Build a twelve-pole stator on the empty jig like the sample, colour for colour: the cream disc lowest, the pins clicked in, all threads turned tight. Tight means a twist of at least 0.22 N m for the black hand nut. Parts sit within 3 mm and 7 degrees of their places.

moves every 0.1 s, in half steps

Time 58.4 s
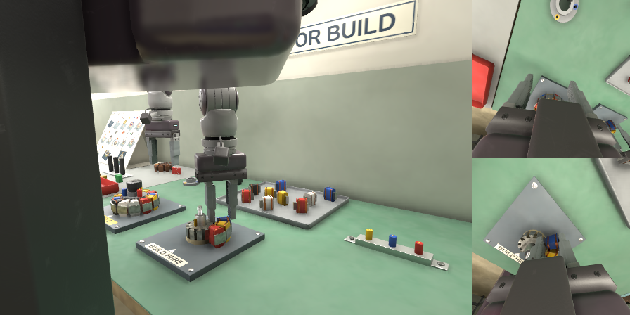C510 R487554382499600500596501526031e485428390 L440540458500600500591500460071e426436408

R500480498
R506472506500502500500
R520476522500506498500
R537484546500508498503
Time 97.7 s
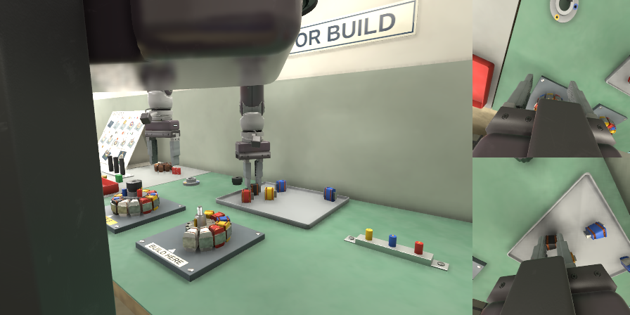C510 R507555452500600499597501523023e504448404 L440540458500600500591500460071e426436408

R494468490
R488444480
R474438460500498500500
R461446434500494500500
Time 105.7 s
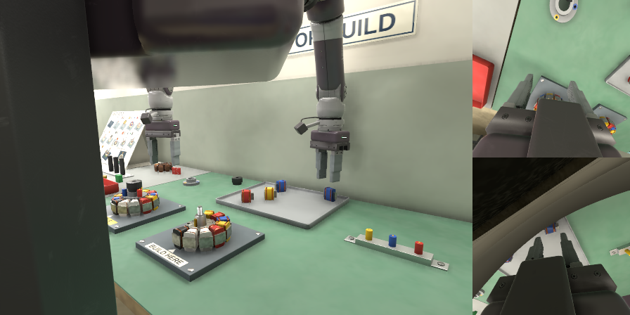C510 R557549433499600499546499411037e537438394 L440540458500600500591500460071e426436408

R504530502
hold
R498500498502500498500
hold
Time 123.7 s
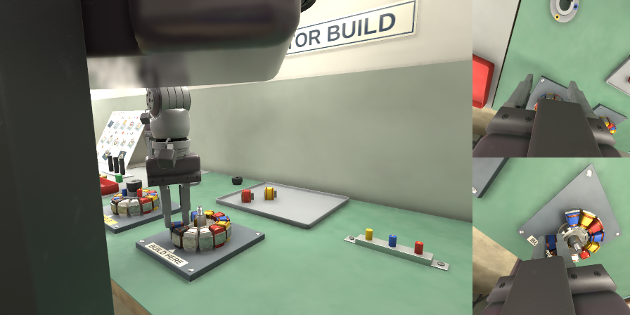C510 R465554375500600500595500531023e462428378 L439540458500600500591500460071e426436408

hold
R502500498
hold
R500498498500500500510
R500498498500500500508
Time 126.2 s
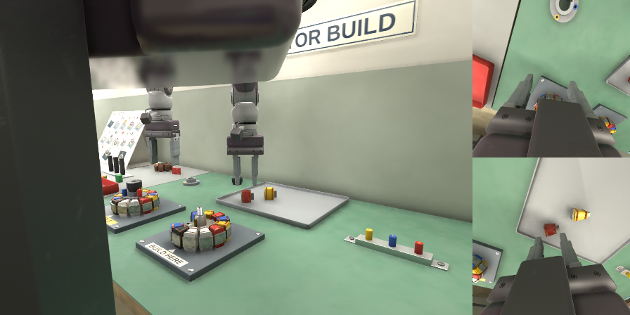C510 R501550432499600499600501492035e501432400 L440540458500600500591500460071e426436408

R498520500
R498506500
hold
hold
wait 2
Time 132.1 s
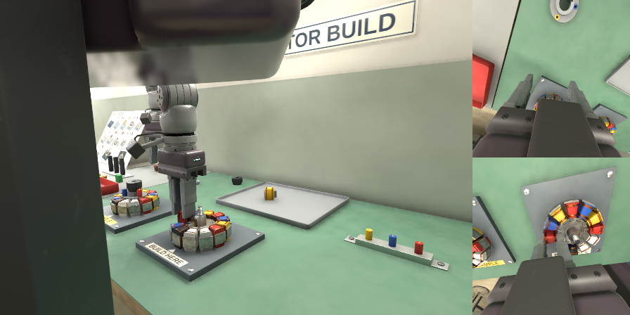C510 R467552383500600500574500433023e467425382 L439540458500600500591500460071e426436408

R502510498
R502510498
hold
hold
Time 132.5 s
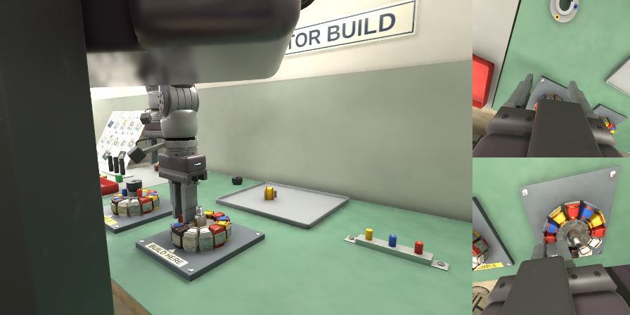C510 R467554383500600500574500432023e467428383 L439540458500600500591500460071e426436408

R500498498500500498510
R500500498500500498508
hold
R502490502
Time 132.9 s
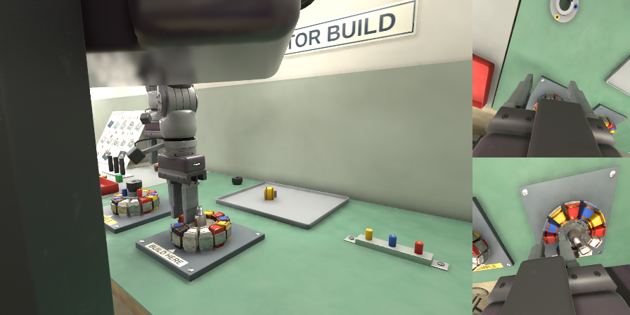C510 R467554383500600500574500432031e467428383 L439540458500600500591500460071e426436408

R506476506500504500500
R524472524500512500500
R549476553500524500500
R569484577500534500500
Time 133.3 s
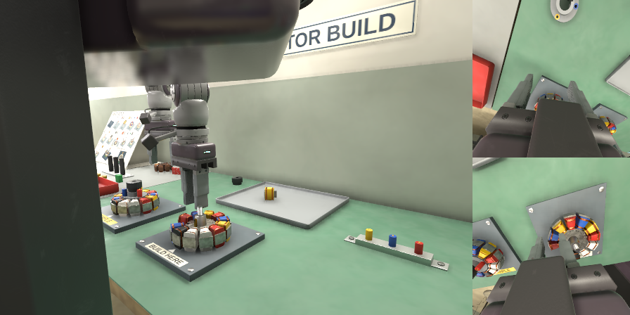C510 R474549391500600500565500424031e474423386 L439540458500600500591500460071e426436408

R581494587500538500503
R583498589502528500500
R581500587502508500500
R579500587500478500500
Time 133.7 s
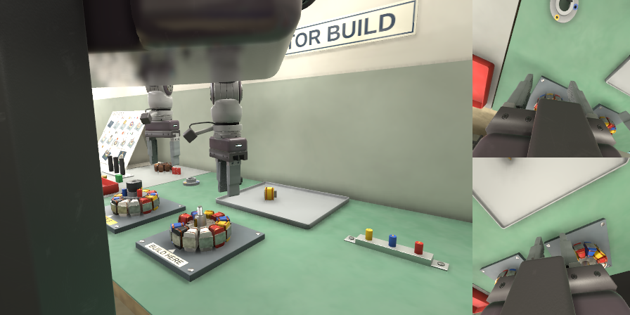C510 R492548410499600500555500416034e491423393 L440540458500600500591500460071e426436408

R579500587500448500503
R579500585502428498500
R579502585502422498500
R575506581502426498500
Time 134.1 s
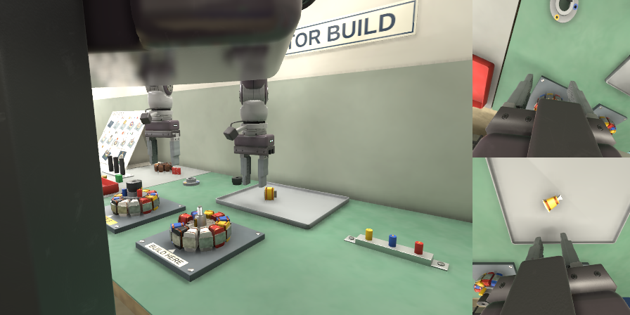C510 R508549429499600500588500453037e505428398 L440540458500600500591500460071e426436408

R567512571502434498500
R549516553500454498500
R528520530
R512516514
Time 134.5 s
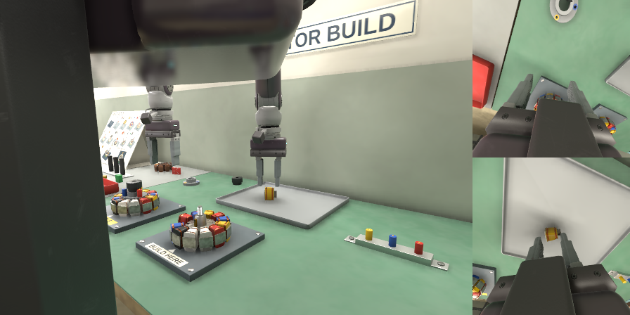C510 R517552438500600499597500478037e511437400 L440540458500600500591500460071e426436408

hold
hold
R500498498502500500500
hold
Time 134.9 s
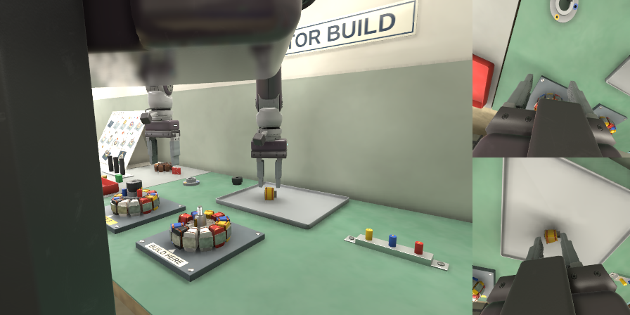C510 R518553439500600500597500478037e512438401 L440540458500600500591500460071e426436408

hold
hold
R498500498
R498504498
R500508500500502500500
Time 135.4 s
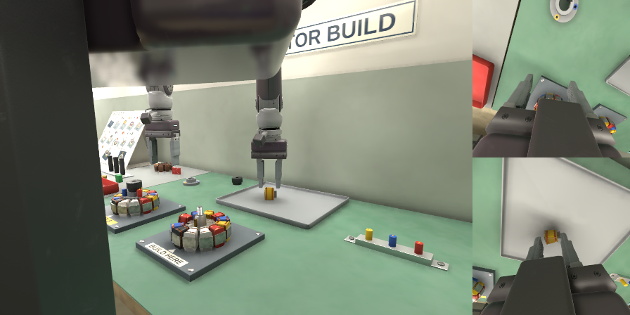C510 R518554439500600500597500478037e512439401 L440540458500600500591500460071e426436408

R502510500
hold
hold
hold
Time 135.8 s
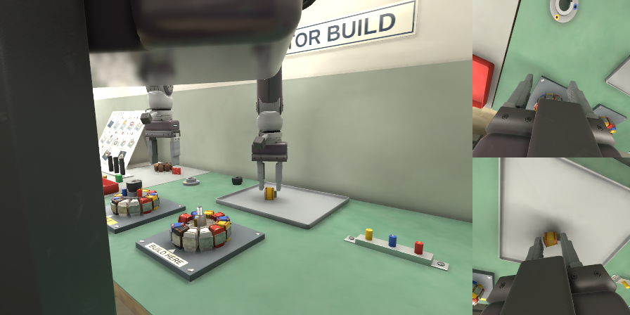C510 R518555439500600500597500477037e512440401 L440540458500600500591500460071e426436408

R498498498500500500477
hold
hold
hold
hold
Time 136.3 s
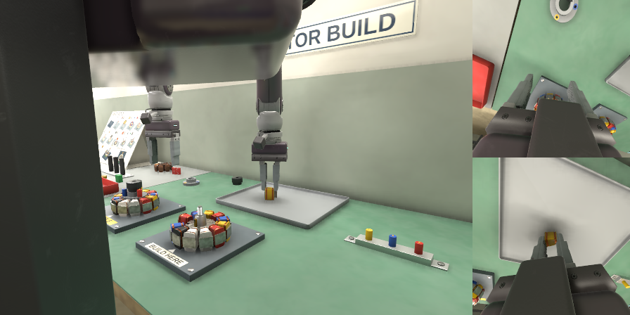C510 R518555439500600500597500477023e512440401 L440540458500600500591500460071e426436408

R496486496
R492466490502502500500
R480450476500508500500
R463446456498518500500
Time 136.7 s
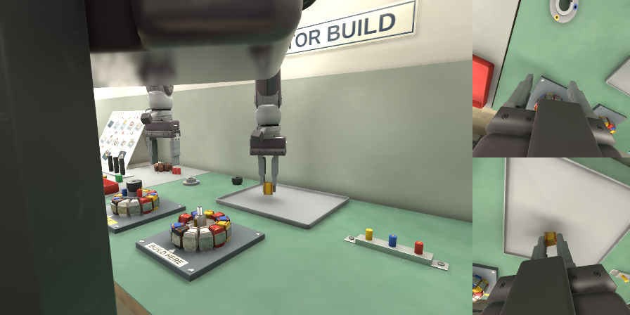C510 R516549437500600500597500474023e511433400 L440540458500600500591500460071e426436408

R445454437500526500500
R431466421500530500500
R423476411498530500500
R421486409498528502500
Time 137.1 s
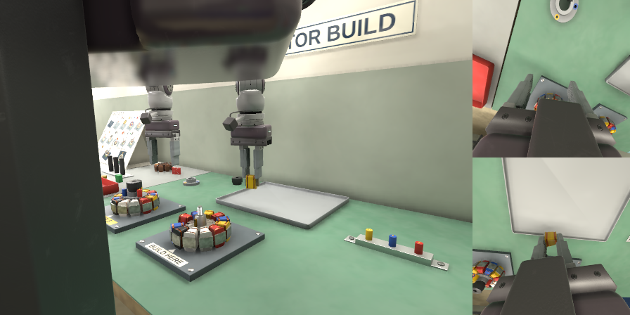C510 R503542422501600501589500455023e501421395 L440540458500600500592500460071e426436408

R421492407498520502500
R421496407498506502500
R419498405498488500500
R417500401500470500500
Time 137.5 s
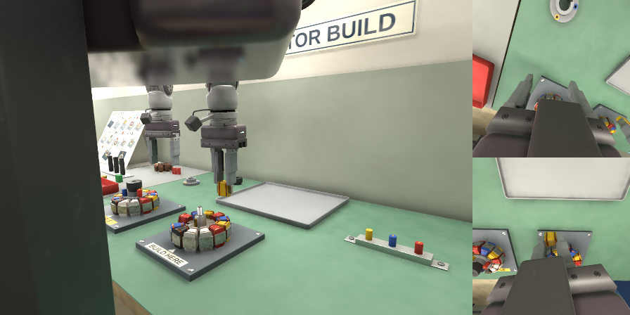C510 R486541402500600500587500451023e488416389 L440540458500600500591500460071e426436408

R415502399500462500500
R417504401498464500500
R433508419498472500500
R455512443500480502500
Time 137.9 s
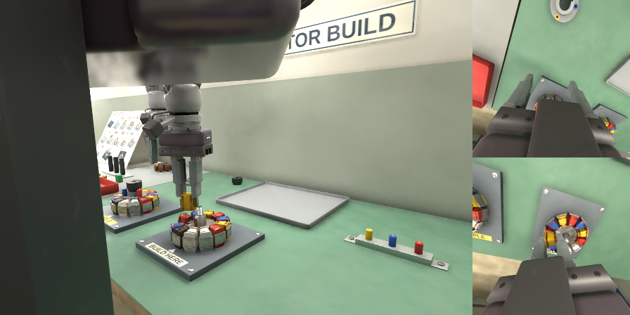C510 R468543383501600500596500473023e469416380 L439540458500600500591500460071e426436408

R478512466498488502500
R492504486
hold
hold
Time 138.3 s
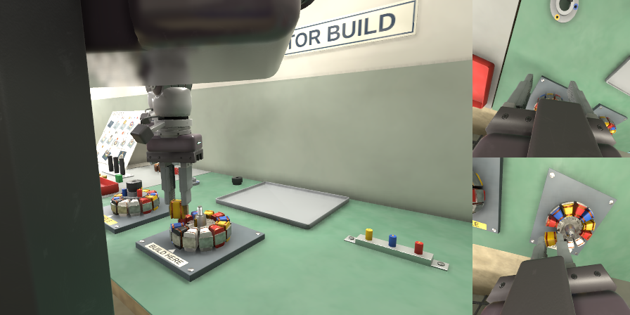C510 R465544379500600499598500478023e466418378 L440540458500600500591500460071e426436408

hold
hold
hold
R500500500
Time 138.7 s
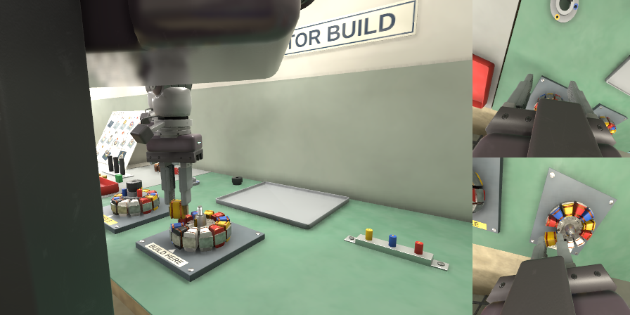C510 R465544379500600499598500478023e466418378 L439540458500600500591500460071e426436408

hold
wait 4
R502498496
hold
hold
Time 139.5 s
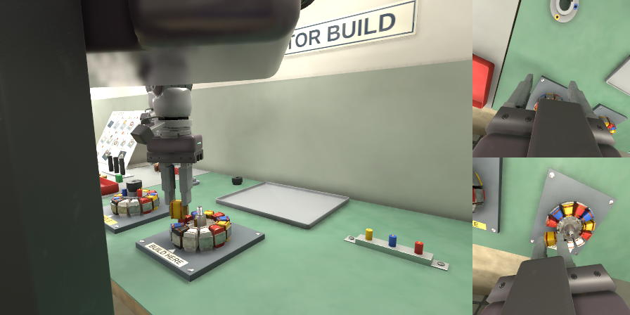C510 R466544379500600499598500478023e466418378 L439540458500600500591500460071e426436408

hold
R500500498
R502504498
R502508498
R502510498
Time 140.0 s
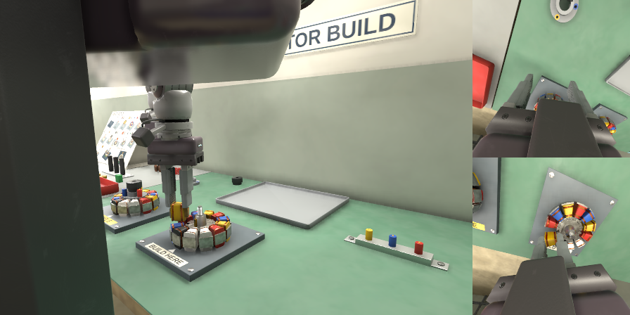C510 R466546379500600499598500478023e466419378 L439540458500600500591500460071e426436408

R500510498
R500510498502500500500
R500510498
R500510498
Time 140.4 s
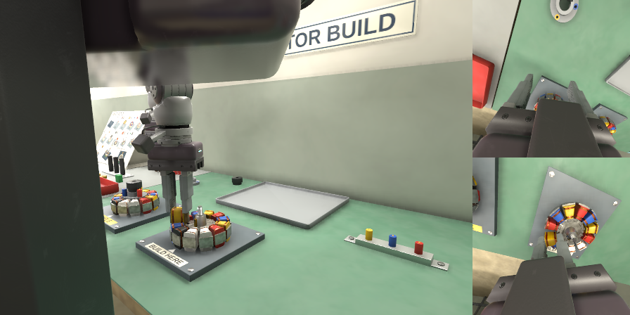C510 R466548379500600500598500478023e465422379 L439540458500600500591500460071e426436408

R502510498
R502510498
R500510498
R500510496
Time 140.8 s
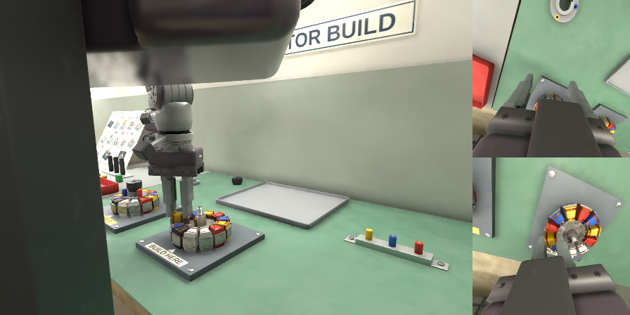C510 R466551379500600500598500478023e465424380 L439540458500600500591500460071e426436408

R502510496
R502508496
hold
hold
hold
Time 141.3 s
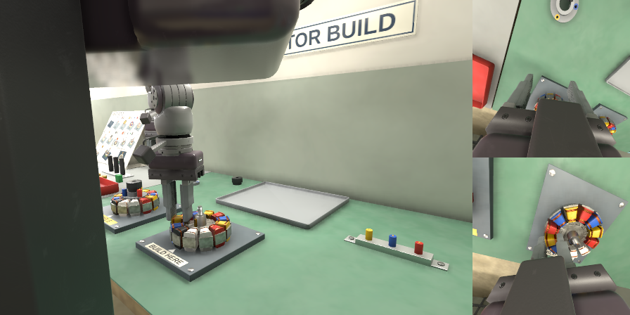C510 R466552379500600500598500478023e464426380 L439540458500600500591500460071e426436408

R502498496498500500510 L504494488
R502494496500500500508 L506490478500502500500
R502468496 L506494474500504500500
R500442496 L506500476
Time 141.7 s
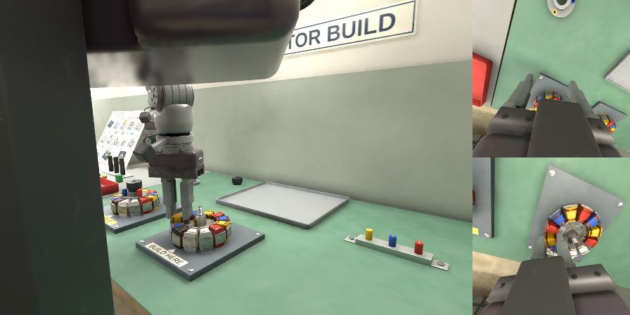C510 R466551379500600500598501479023e465424379 L440540456500600500591500459071e427433407

R500438498 L504500484
R500450500
R500470502
hold
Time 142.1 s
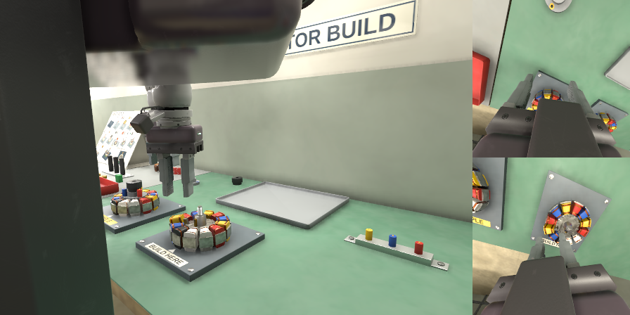C510 R466540379500600500598500478031e467413376 L441540453500600500591500458071e427432407

hold
hold
hold
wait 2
L502498498
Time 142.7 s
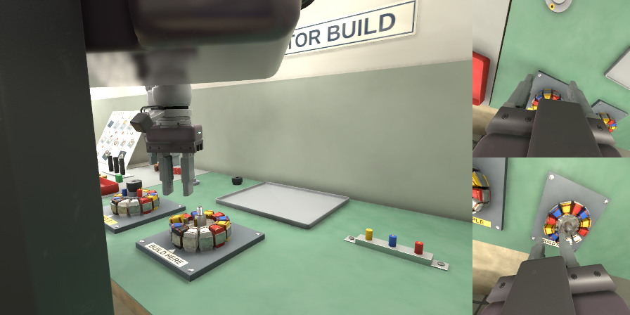C510 R466540379500600500598500478031e467413376 L441540453500600500591500458071e427432407

L504498498
hold
hold
hold
B500501498
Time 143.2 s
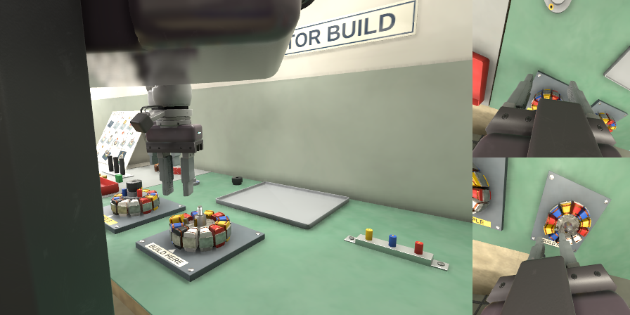C510 R466540379500600500598500478031e467413376 L441540453500600500591500458071e427432407

B501503491
B501506480
B502509469
B503512460
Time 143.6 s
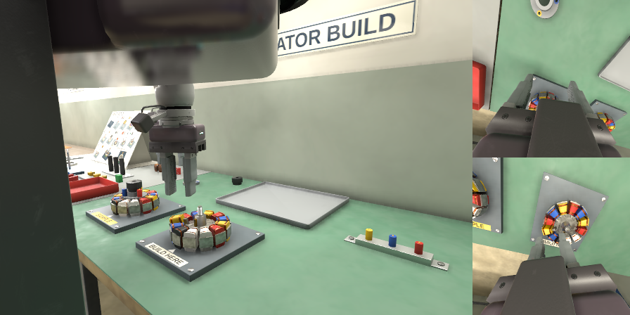C510 R467540379500600500596500472031e468413376 L448540455500600500588500452071e430432409

B504514451
B505517443
B505519435
B506521429
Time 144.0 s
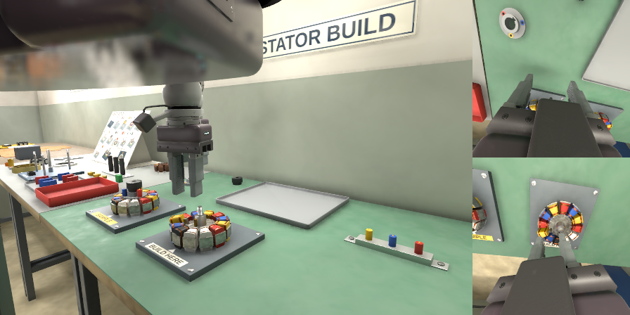C510 R471540378500600500589500455031e471413376 L465540456500600500578500437071e439432414

B507522424
B507523422
B507524419
B507524418
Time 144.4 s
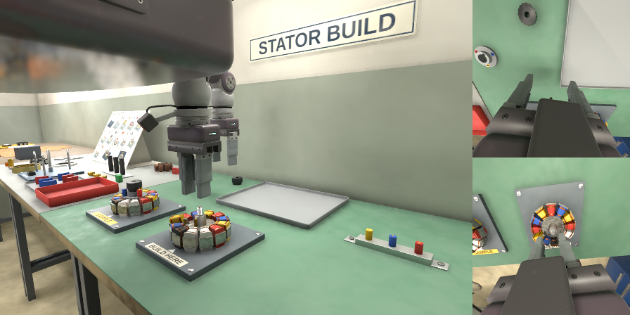C510 R476540376500600500576500436031e475413374 L488540454500600500561500421071e453433419

B507524420
B507523422
B506522426
B506520430
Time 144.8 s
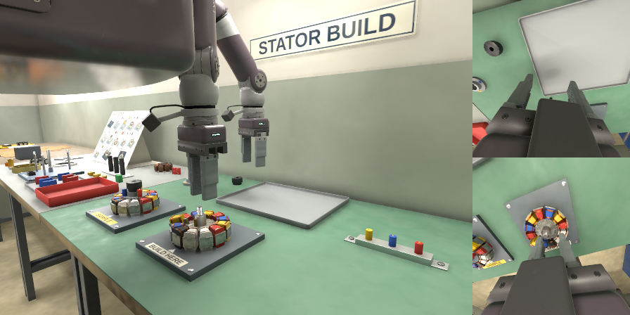C510 R480540374500600500560500420031e479413371 L510540446500600500541500409071e467432420

B505518437
B505516444
B504514453
B503512462
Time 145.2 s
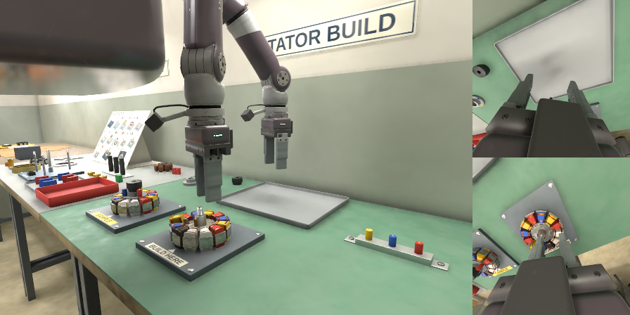C510 R482540371500600500546500411031e481413369 L523540438500600500526500404071e478432419

B501509472
B501505482
hold
hold
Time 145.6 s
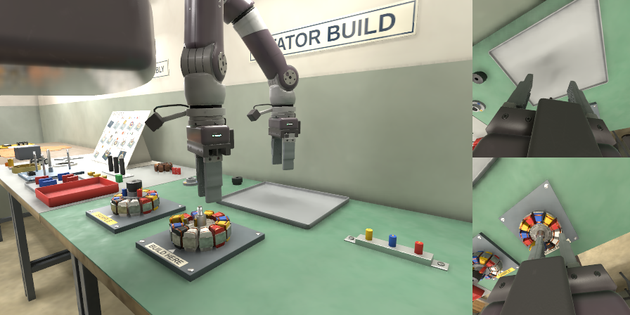C510 R483540370500600500542500409031e481413368 L527540435500600500522500402071e482432418

hold
hold
hold
L474496517500492500500
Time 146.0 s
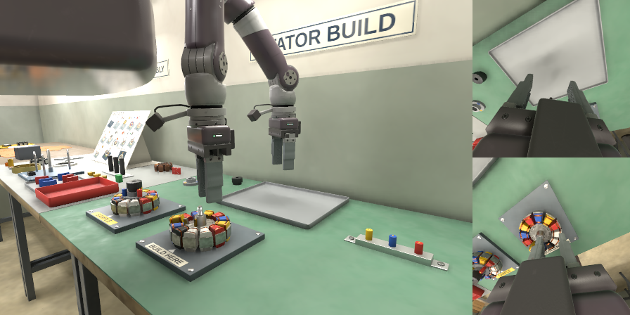C510 R483540370500600500542500409031e481413368 L526540435500600500523500403071e481432418

R507498498500504500500 L447492538500484500500
R541496494500518500500 L423492556500476500500
R583494489500536500500 L406494568500468500497
R616494485500546500500 L399498573500462500500
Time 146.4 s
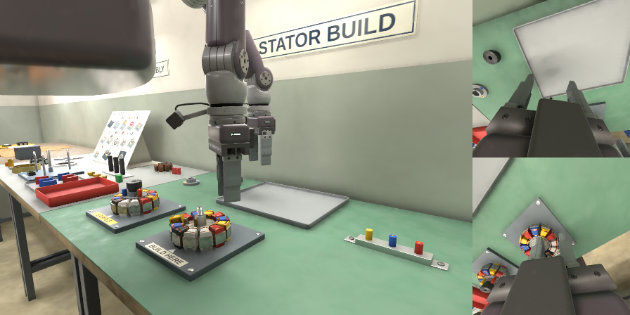C510 R495539369500600500526500403031e490413365 L509539449501600499542499409068e474426426

R635496484498550499500 L399498573502460501494
R632498484498546499500 L399498573502460501500
R628498486500542500500 L396498574502458501494
R624498485501536498500 L396498574502458501500
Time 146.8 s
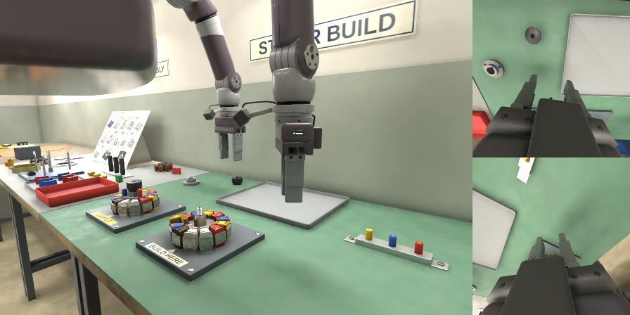C510 R520539366499600500497500400031e508414355 L491539463501600500564499423056e463422438

R623498483500530497500 L396500574500458503494
R626500482500528497500 L398506575500458503500
R625500484498524499500 L401516574502458501500
R615500486498520499500 L407530569502460501500
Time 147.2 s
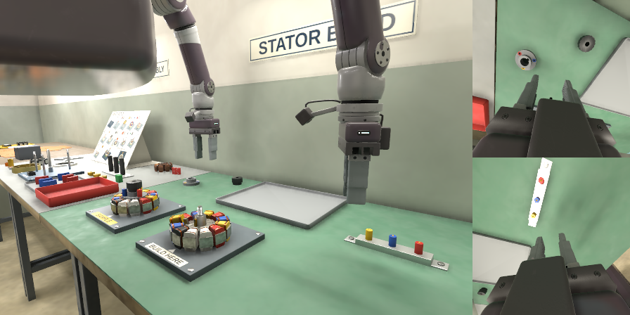C510 R549539363499600500475500403031e521419347 L467542481501600500586499449050e449423449

R600500487500516497500 L416542561502464501500
R573502489500512497500 L434556548502472501500
R547500492500508497500 L454564533502480501500
R525500494 L475556516502488501500
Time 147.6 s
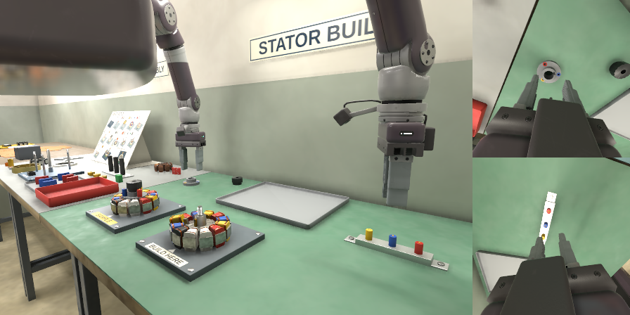C510 R563539361500600500467500406031e527425343 L454554490500600499594500466050e440434457

L489542507
R501498498 L497522500
hold
hold
hold
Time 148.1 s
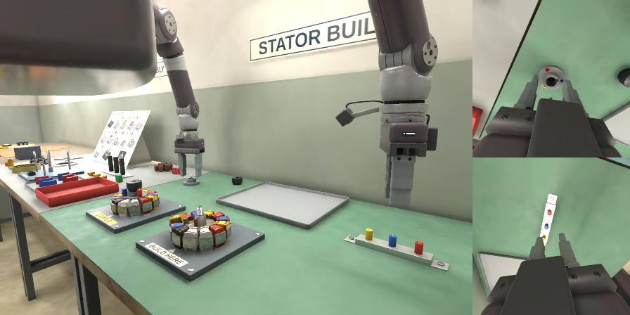C510 R563539361500600500467500406031e527425343 L454558490500600500594500467050e440440458

hold
L498500499
L500506497
L500508497
L500510497
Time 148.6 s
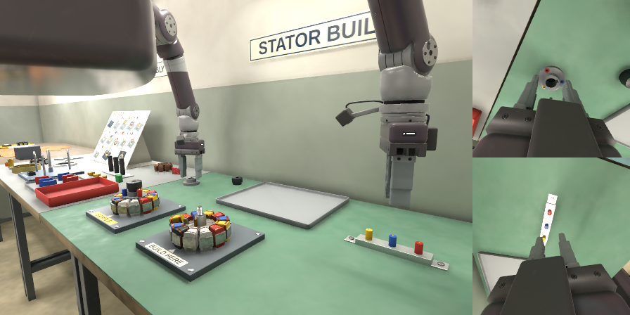C510 R563539361500600500467500406031e527425343 L454559490500600500594500467050e440441458

L500510497
L500510497
L500508497
hold
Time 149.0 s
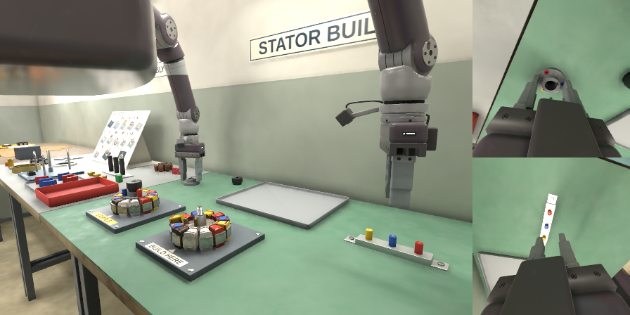C510 R563539361500600500467500406031e527425343 L454562490500600500594500467050e440444459

hold
hold
L498498499500500500475
hold
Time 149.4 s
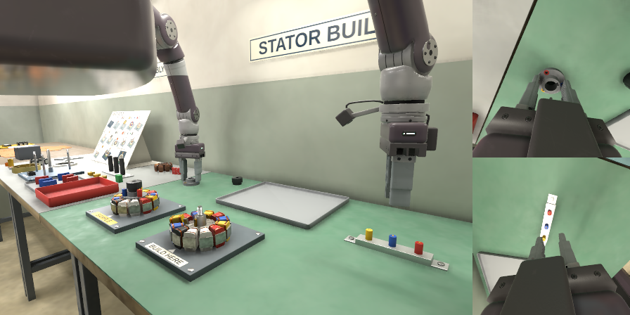C510 R563539361500600500467500406031e527425343 L454562490500600500594500467034e440444459

hold
hold
L500488497
L500460497
